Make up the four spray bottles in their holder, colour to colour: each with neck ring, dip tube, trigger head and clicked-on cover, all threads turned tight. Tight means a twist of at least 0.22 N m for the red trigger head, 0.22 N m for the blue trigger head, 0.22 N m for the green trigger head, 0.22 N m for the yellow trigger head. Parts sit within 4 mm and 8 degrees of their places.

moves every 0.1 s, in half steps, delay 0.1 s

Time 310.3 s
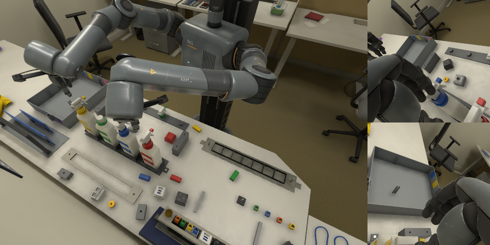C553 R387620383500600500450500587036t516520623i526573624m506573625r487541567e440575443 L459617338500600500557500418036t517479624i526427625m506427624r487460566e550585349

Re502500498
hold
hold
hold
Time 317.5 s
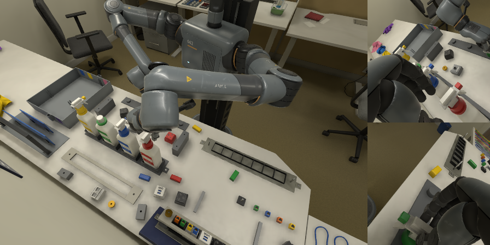C553 R471682412500600500588500453014t517532624i525563625m506562625r487540567e416594494 L477617328500600500571500429036t517479624i526427625m506427624r487460566e569585347

Rt500508497i500498498m500497498r500500498 L589500449500472500500e579500513
Rt501510497i500496499m500495498r500500497 L591502449502472500500e575502518
R500496500t501508498 L591500449502474500500e567502520
R500478500r500500498 L587498449500474498500e559500523
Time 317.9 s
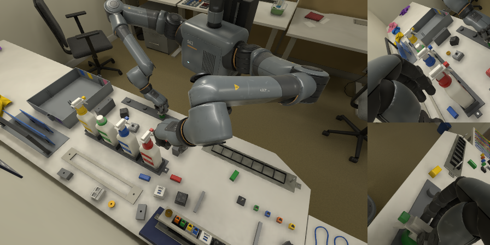C553 R470682413500600500588500453011t517534623i525562624m506562624r487540565e416594494 L497617317499600500584501446036t517479624i526427625m506427624r487460566e587585350

R498454498t501508498i500495499 L581500453500474498500
R483426487500508500500t501509498m500495499r500501498 L564500464500480500500
R469408476500518500500t501510497i500494498e514462527 L545500475500488500500
R458404468500526500500t501511497m500495498r500501498e515462525 L523498487500494498500
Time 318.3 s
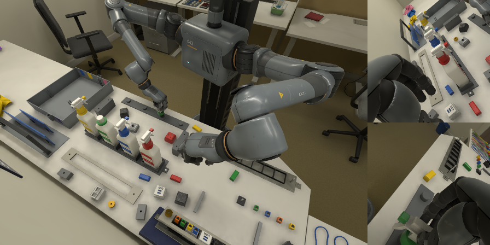C553 R469673411500600500587500451010t517534624i525561625m506561625r487541563e417591497 L514617308499600500592501462036t517479624i526427625m506427624r487460566e598585354

R454406465500530500500t501513496i499493498m500494497r500500498e513470525
R454416465500534498500e513474519
R454426467500538500500t501515495m500493497r500500498 L498500502
R456440468500538500500t502516495i499492497
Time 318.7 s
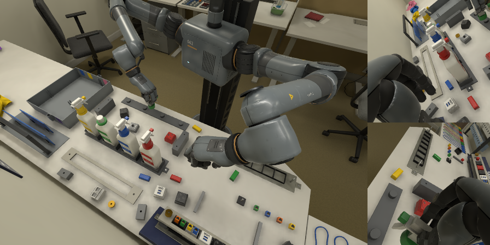C553 R460653404500600500574500433010t517534624i525560625m506560625r487541560e420584502 L517617306500600500593500465036t517479624i526427625m506427624r487460566e600585355

R460450470500538500500
R462462472500538500500t502518494i499491497m500492496r500501499
R464470474500538500500
R467474476500538500500t503519493i499490497m500491496r500501498
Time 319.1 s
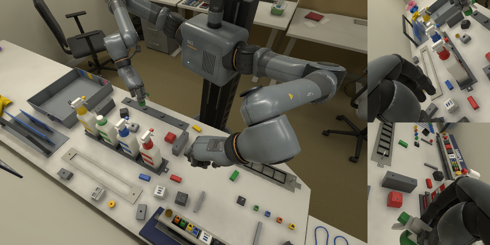C553 R451642397500600500552500414009t517535624i525560625m506560625r487542559e422580504 L517617306500600500593500464036t517479624i526427625m506427624r487460566e600585355

R469476478500538502500
R469482478500540502500
R471484478498540500500
R473486480498538500500e504486492
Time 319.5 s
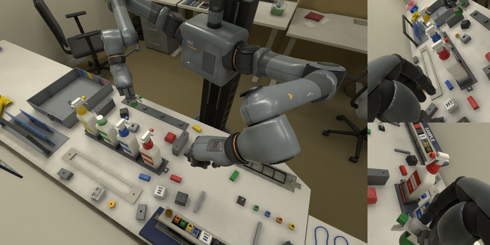C553 R443637392500600501524500403008t517536623i525560625m506559624r486543557e422579503 L517617306500600500593500464036t517479624i526427625m506427624r487460566e600585355

R473486482500538500500
R475486481500538502500
R477488481500538502500
R477490483500540500500
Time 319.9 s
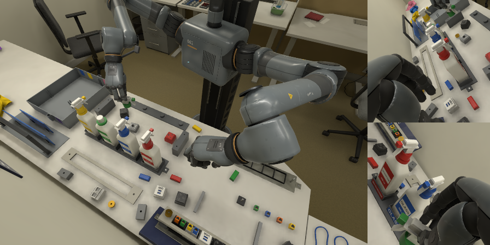C553 R438634388500600500496500400008t517536623i525560625m506559624r486543557e423576501 L517617306500600500593500464036t517479624i526427625m506427624r487460566e600585355

R477490483498540500500
R477490483498538500500
R481488485500538500500
R481490487500538502500e504486474
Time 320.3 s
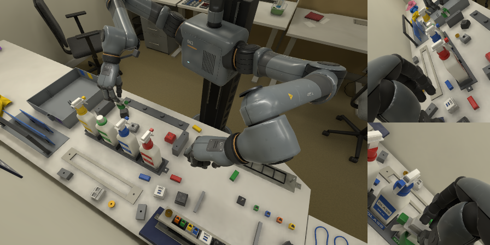C553 R432632384500600500467500406008t517536623i525560625m506559624r486543557e422575497 L517617306500600500593500464036t517479624i526427625m506427624r487460566e600585355

R481490485500538502500e506484472
R481490487500538500500
R483490487500538500500t503519493i499489496r500500499
R483492487500538500500
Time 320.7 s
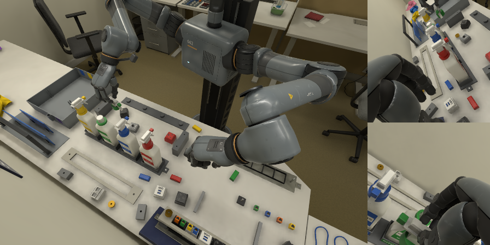C553 R428629381500600500441500419008t517536623i525560625m506559624r486543557e423572491 L517617306500600500593500464036t517479624i526427625m506427624r487460566e600585355

R485492487500538502500
R485490489500538502500
R485490489498538500500
R485492489498538500500e514486463
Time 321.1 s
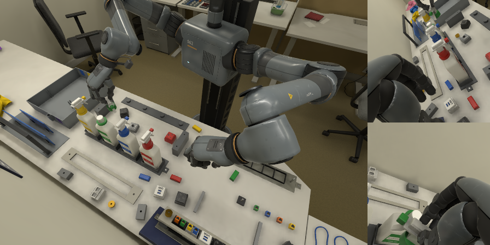C553 R425628378500600500420500439008t517536623i525560625m506559624r486543556e425571483 L517617306500600500593500464036t517479624i526427625m506427624r487460566e600585355

R485494489500538500500e516484459
R485492489502538502500
R485492489500538502500
R485494491500538500500
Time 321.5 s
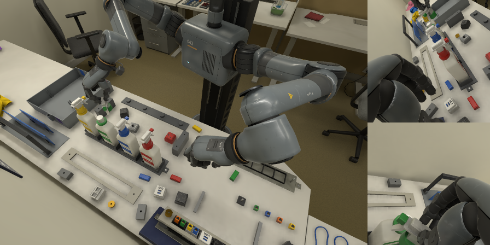C553 R421626376500600500406500465008t517536623i525560625m506559624r486543556e427568475 L517617306500600500593500464036t517479624i526427625m506427624r487460566e600585355

R487492491500538500500
R487492491500538500500
R487492491500538500500
R487494491500538500500e522496459
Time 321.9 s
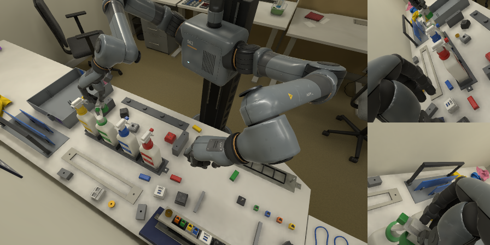C553 R418625373500600500400500494008t517536623i525560625m506559624r486543556e430567466 L517617306500600500593500464036t517479624i526427625m506427624r487460566e600585355

R487494491500538502500
R487492491500538502500
R488494493500538500500
R490494493500538500500
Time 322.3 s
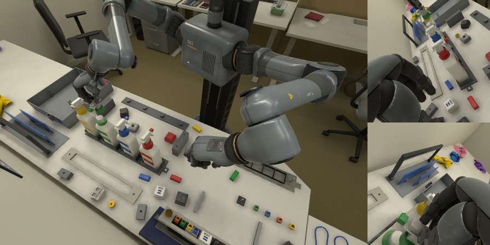C553 R415623371500600500403500523008t517536623i525560625m506559624r486543556e435568457 L517617306500600500593500464036t517479624i526427625m506427624r487460566e600585355

R490494493500536502500
R492496492500528502500
R496496496500518500500
R498498498500510500500
